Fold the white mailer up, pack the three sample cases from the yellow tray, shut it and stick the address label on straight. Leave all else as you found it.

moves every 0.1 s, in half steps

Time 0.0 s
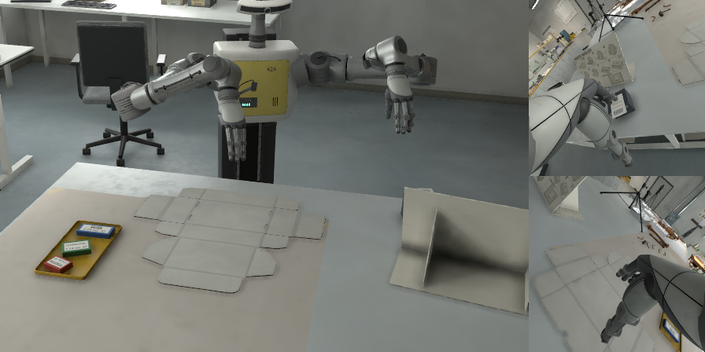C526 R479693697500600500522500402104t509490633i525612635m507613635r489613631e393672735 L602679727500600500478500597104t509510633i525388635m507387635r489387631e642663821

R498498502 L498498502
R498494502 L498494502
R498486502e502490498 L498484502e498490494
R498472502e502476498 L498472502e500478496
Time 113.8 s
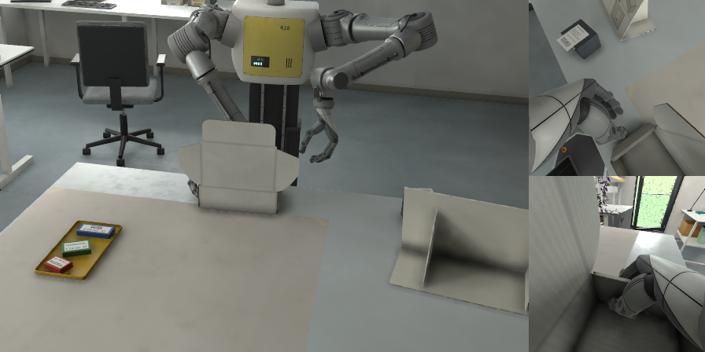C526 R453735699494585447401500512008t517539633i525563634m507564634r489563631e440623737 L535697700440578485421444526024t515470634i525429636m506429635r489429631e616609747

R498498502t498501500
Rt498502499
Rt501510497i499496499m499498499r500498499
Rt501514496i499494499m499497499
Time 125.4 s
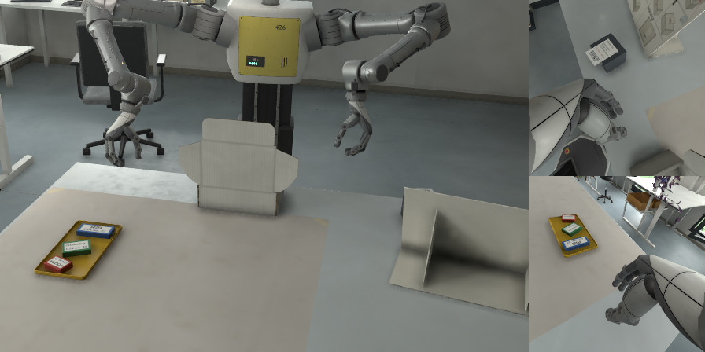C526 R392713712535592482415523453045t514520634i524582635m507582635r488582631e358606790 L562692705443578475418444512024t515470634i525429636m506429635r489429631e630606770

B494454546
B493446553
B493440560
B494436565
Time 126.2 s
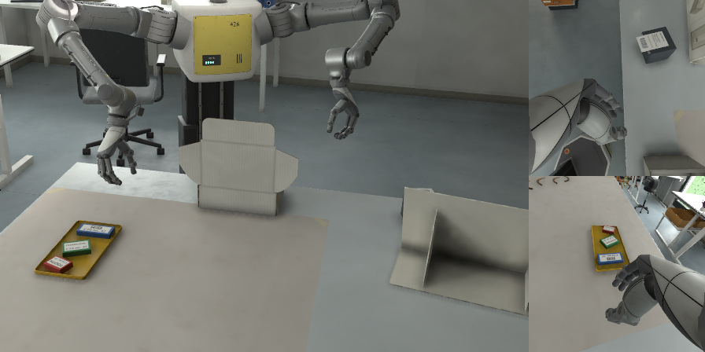C526 R396713682540592496438523425045t514520634i524582635m507582635r488582631e337606745 L557692736456578456419444482024t515470634i525429636m506429635r489429631e600606820

B493437564
B493441560
B494447553
B495454546
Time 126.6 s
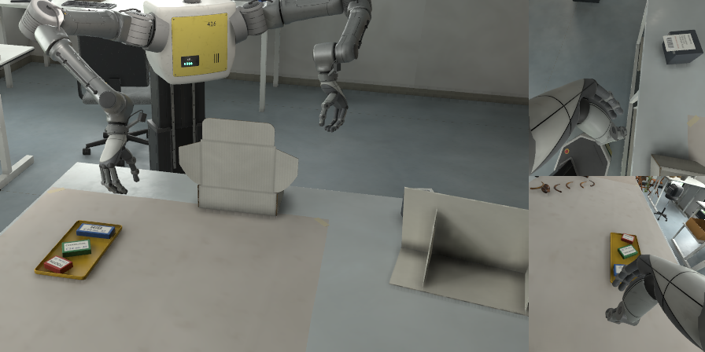C526 R402713670540592502451523416045t514520634i524582635m507582635r488582631e334606720 L552692750464578449423444469024t515470634i525429636m506429635r489429631e579606841

B496462537
B496472529
B497482519
hold
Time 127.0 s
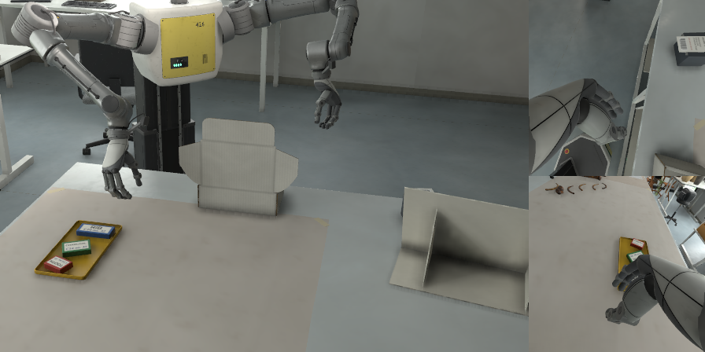C526 R405714664540592505458524413045t514520634i524582635m507582635r488582631e334606707 L549692755468578447426444463024t515470634i525429636m506429635r489429631e567606850

hold
L502500504
hold
hold
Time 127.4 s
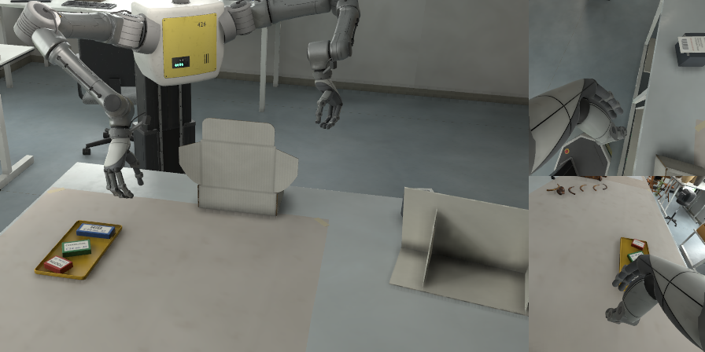C526 R406713665539592505457523413045t514520634i524582635m507582635r488582631e334606707 L550692756467578447426444463024t515470634i525429636m506429635r489429631e567606850

hold
hold
hold
hold
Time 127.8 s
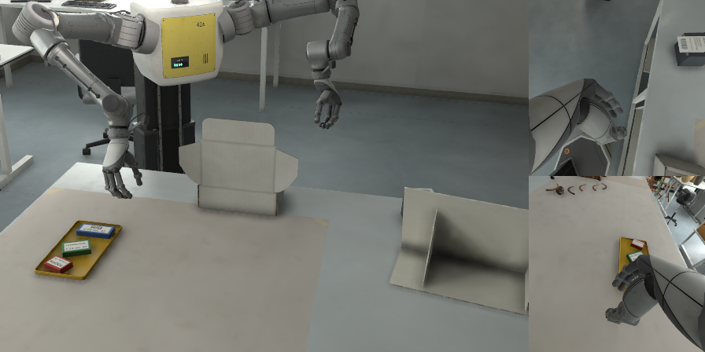C526 R406713664540592505457523413045t514520634i524582635m507582635r488582631e334606707 L549692755468578447426444463024t515470634i525429636m506429635r489429631e567606850

R472506478492488505500t500499500i500501500m500501500r500501500
R442516451485476511500t499496500i500504500m500504500r500504500
R424520440483472515500
R422520440481472515500
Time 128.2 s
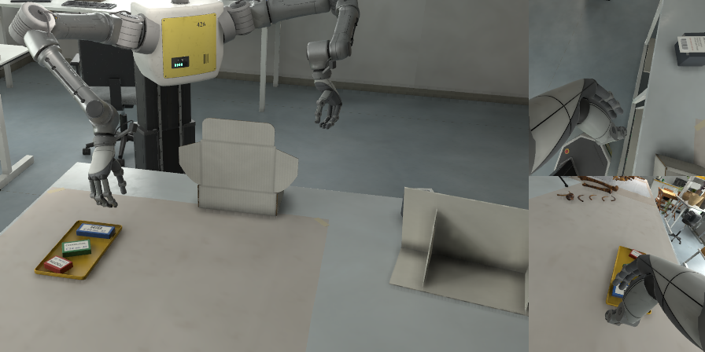C526 R394717654531595502471512405052t513517634i524585635m507585635r488585631e330607709 L549692756467578447426444463024t515470634i525429636m506429635r489429631e567606850

R424520440481474515500e492508503
R434518445481474515500e496510500
R458510467487484509500e502508496
hold
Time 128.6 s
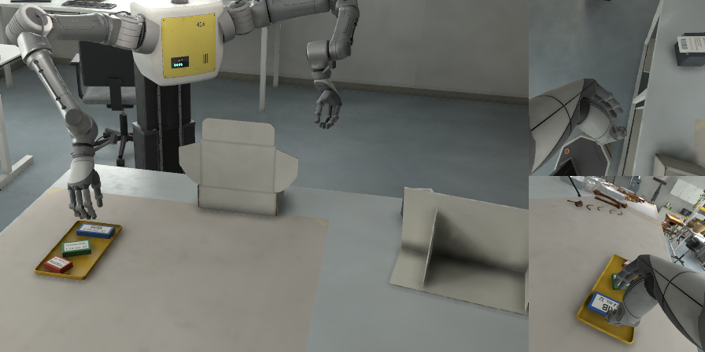C526 R382721644524597497485500401053t513517634i524586635m507586635r488586631e328609710 L549692755468578447426444463024t515470634i525429636m506429635r489429631e567606850

hold
R500498504
R500502502
R500522500500498500500
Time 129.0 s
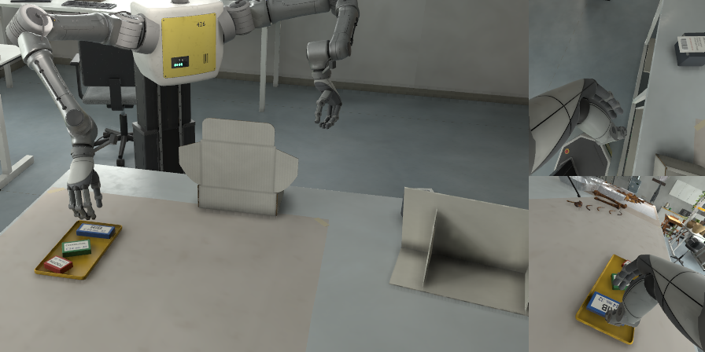C526 R382721644524597496485500401053t513517634i524586635m507586635r488586631e328609710 L549692756467578447426444463024t515470634i525429636m506429635r489429631e567606850

R500542500
R500548500
R500542500
R500534504
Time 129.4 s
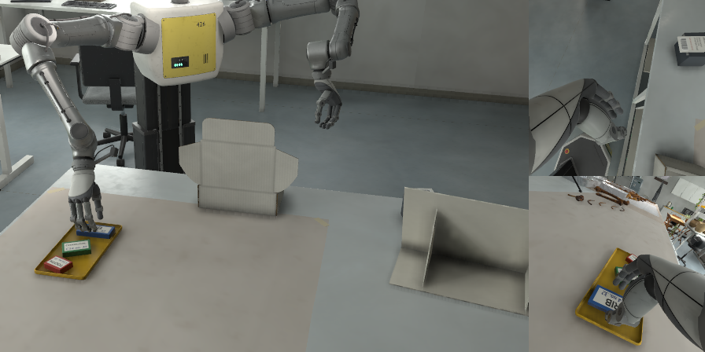C526 R382731644524597497486500401053t513517634i524586635m507586635r488586631e331615707 L549692755467578447426444463024t515470634i525429636m506429635r489429631e567606850

R500526504
R500520502
R500518502
hold
